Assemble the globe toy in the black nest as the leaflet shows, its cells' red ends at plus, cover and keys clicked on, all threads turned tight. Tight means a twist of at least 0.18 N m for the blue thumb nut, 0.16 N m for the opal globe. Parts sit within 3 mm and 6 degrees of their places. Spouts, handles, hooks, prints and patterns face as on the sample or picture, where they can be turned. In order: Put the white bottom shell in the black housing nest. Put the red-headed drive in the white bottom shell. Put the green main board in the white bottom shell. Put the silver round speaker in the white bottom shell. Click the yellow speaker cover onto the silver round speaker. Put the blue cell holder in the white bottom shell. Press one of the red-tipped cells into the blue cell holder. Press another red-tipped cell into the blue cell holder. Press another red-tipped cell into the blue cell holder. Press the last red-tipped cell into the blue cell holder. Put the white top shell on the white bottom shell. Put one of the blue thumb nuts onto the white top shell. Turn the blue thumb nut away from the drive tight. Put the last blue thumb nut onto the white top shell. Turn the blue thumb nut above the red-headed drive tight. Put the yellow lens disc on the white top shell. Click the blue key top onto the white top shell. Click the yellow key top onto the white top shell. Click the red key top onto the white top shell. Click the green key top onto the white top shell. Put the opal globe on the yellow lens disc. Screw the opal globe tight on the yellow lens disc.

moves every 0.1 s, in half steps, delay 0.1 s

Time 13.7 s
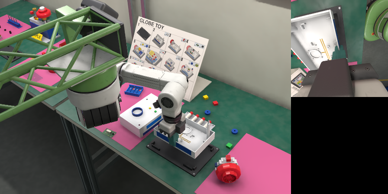C540 R505746471500600500433500425002e435681514

R496550501
R500530500
R500510500
hold
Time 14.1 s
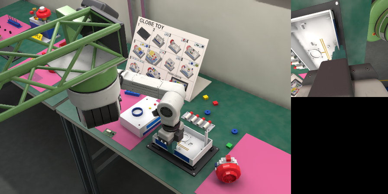C540 R505753471500600500433500425002e434685512

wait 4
R500508500502500498500
R500516500
R500520500
R500520500
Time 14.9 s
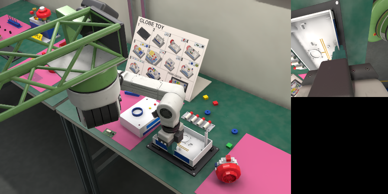C540 R505755471500600500434501425002e433686512

hold
R500504500
hold
hold
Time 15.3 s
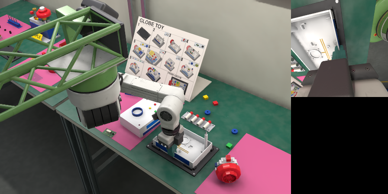C540 R505757471501600500434500425002e433687511

R500500500500500500513
hold
hold
hold
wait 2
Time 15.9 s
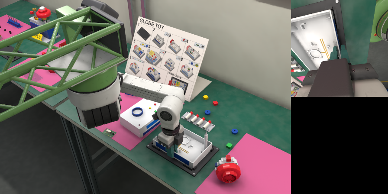C540 R505758471501600500434500425015e433687511

hold
hold
R500482498
R502464498500498500540e508480509
R511448494500486500540
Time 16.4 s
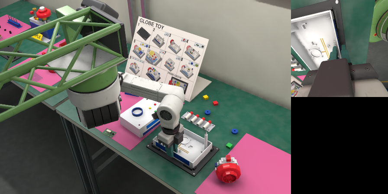C540 R505754471501600500434501425015e434685512

R521438490500470500540
R534420484500454500540
R543412480500442500540
R547424478500438500540e580484514
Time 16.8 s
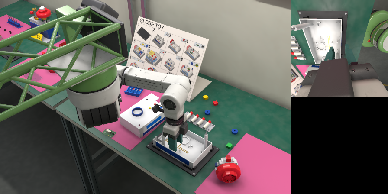C540 R511738468501600500459501409045e442685514

R549442477500436500533e584472516
R558460474500424500500e590462517
R568474470498412500500e596478503
R571484467498404500500e595476499
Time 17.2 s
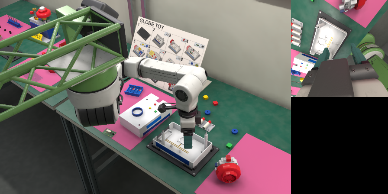C540 R521730463500600501504501400076e456680516

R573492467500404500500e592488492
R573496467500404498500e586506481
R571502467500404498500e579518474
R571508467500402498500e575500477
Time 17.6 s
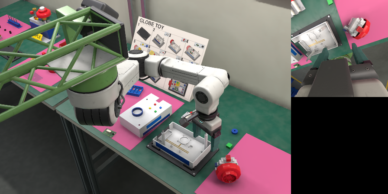C540 R538728456500600500573500431078e480679513

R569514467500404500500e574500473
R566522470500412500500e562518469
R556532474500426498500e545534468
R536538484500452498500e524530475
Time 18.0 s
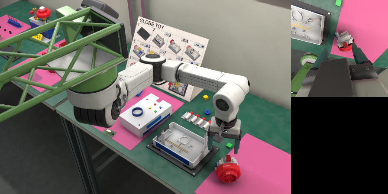C540 R552733449500600500599500487078e493682506

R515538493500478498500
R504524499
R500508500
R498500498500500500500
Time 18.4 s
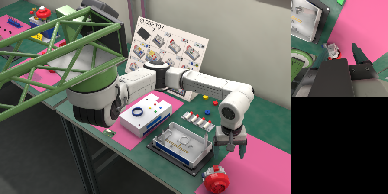C540 R554738448500600500600500497078e494685505

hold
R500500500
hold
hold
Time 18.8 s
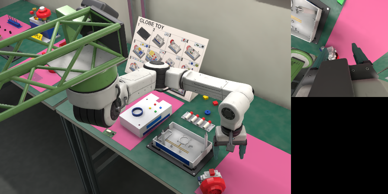C540 R554738448500600500600500498078e494685505

hold
R495484497
R488472490500498500500
R467470471500492500500
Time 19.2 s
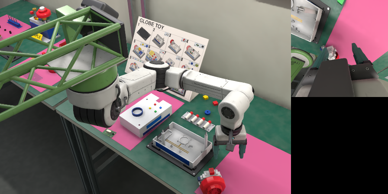C540 R553735447500600500600500498078e494684505

R445478453500486500500
R431496441500484500500e499518492
R433512441500486500500e498524490
R452526460500490500500
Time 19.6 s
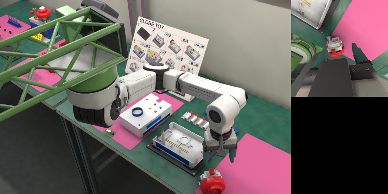C540 R540734437501600500600499508078e493688504

R476530480
R493520495
R498508498
hold
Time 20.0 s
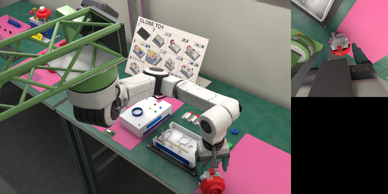C540 R537738434501600500599499510078e492691503

hold
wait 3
R500514502500498502500
R500528502
R500540500
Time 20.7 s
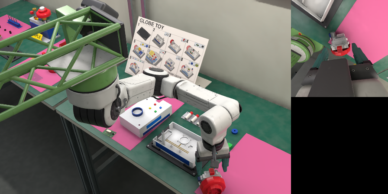C540 R537739434500600500599500511078e492692502

R500540500
R500526500
R500510500
hold
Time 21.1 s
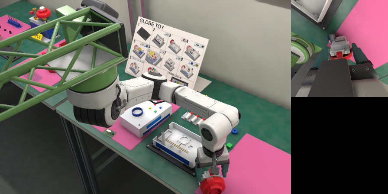C540 R537747434500600500599500511078e490695501

R500500500500500500472
hold
hold
hold
hold
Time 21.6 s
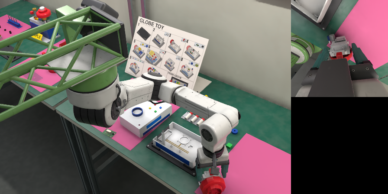C540 R537747434500600500599500511072e490696501

hold
hold
hold
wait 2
R500480500e505486507
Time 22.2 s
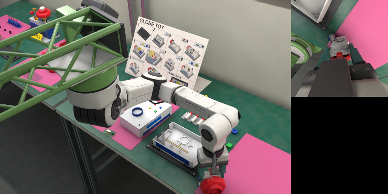C540 R537747434500600500599500511061e490696501

R498460500e510478508
R497446505500506500500e508472513
R492442514500516500500e501466518
R481444532500536500500e488436537
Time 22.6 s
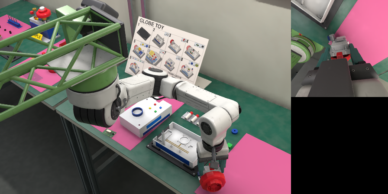C540 R537737436500600500600500506061e491690504

R470450548500554500500e468414550
R465456557500562500500e450420549
R463456557500564500500e438438541
R463458557500564502500e433446536
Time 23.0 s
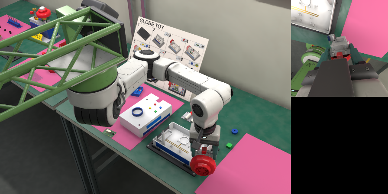C540 R530728447501600500594500465061e482674514

R465458557500564502500
R465458557500564502500
R465460557500566500500
R466464559500566500500
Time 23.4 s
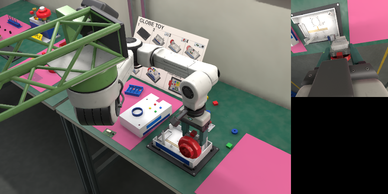C540 R523720457500600500572500431061e471667518

R465472557500564500500e420486508
R469482552500560500500
R470490550500558500500e433504498
R469494552500558502500e429504498
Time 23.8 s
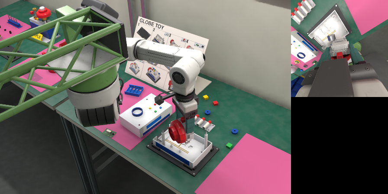C540 R516715470500600500529500404061e450663520

R465496555500562502500e430508492
R465498557500564500500e427510488
R465500557502566500500
R464500559502566500500
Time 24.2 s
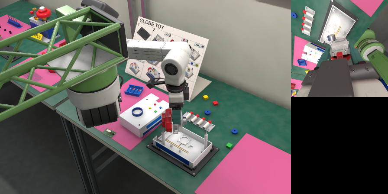C540 R509715482500600500484500401061e435664518

R465498557500564500500e436506483
R467504553500560500500
R472514548500554500500
R478534536502542500500e463498486
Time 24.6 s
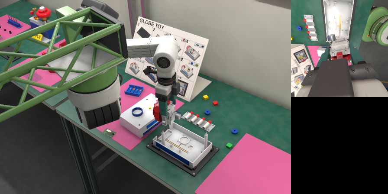C540 R502716493500600500445500417061e423665514

R484556525500530500500e476504488
R492580512500516500500e486528488
R497594505e496550487
R500584498e498548488
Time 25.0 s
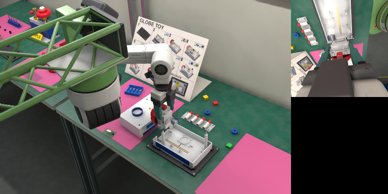C540 R500732497500600500434500425061e419671512

R500562498e501532492
R500532498e501516496
R500510500
hold
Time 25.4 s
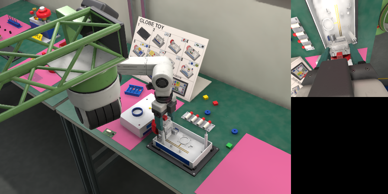C540 R500741496500600500434500425061e419675511

R500498500
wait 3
R500508500
R500516500
R500520500
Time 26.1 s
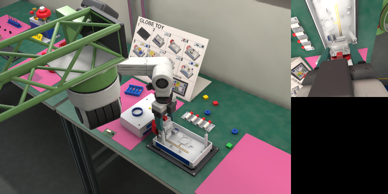C540 R500742497500600500434500425061e419676510

R500518500
R500512500
hold
hold
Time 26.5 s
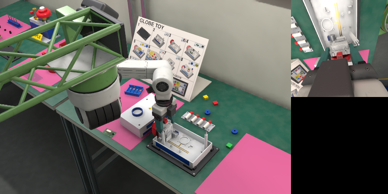C540 R500745497500600500434500425061e419678510

R500500500500500500513
hold
hold
hold
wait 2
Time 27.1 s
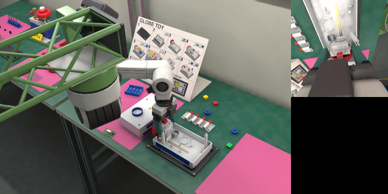C540 R500745497500600500434500425074e419678510

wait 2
R500480500
R500458500
R500438498
R492430499500500500460
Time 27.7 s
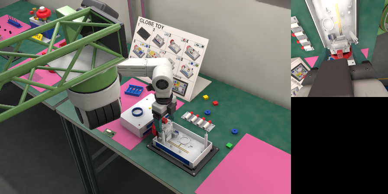C540 R500739497500600500434500425074e419674511

R465434506500498500460
R429448514500496500460
R398466522500494500460
R379480525500492500460
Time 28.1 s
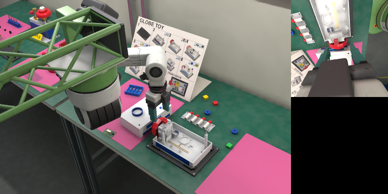C540 R490727499500600500435500424058e404667505

R369498527500490500500e375476402
R370514525500490502500
R382536523500492502500
R396556522500494500500
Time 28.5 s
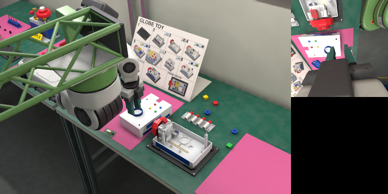C540 R466727504500600500440500420026e385664490

R402572521500494500500
R406580519500494502500
R424576515500494502500
R445568512
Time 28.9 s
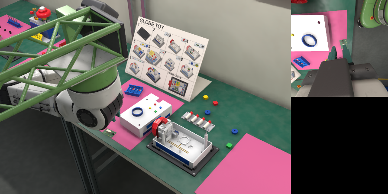C540 R443743508500600500444500417022e372670468

R471560507
R490554502
R500534500
hold
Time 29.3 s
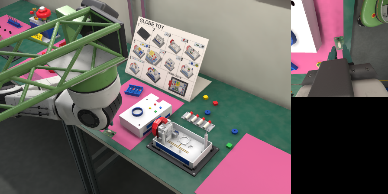C540 R438754510500600500445500417022e372674465

hold
hold
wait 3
R500508500
R500518500
